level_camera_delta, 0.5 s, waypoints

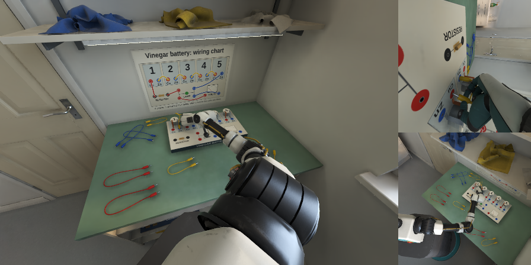R -87 592 681, -21 62 76, -96 -1 -27, 2, tips 18 34 106, 18 57 108, 7 45 62, -10 43 55, -22 42 51. Base. Head -50 45. Camera 1503, 0 71 70, 100 -1 0

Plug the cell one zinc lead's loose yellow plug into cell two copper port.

R496505505500500500498t501511494i502489494m500500500r500500500l500500501 B500500500
